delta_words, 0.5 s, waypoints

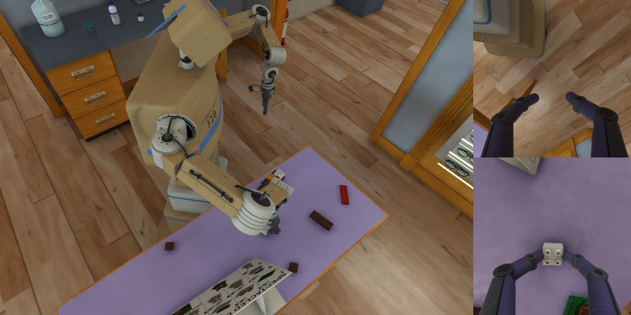R 138 1118 479, 0 100 0, -81 0 59, 25, tips 0 -20 145, 0 21 146. L 161 1054 1096, 0 100 0, 2 0 100, 43, tips 0 31 146, 0 -29 147. Base. Camera 1861, 2 80 60, 100 -2 0

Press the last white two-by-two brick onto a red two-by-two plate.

R right 5 up 57 away 47 cw 3 close 15t500528486i500458477 L right 0 open 1t500500500i500500500
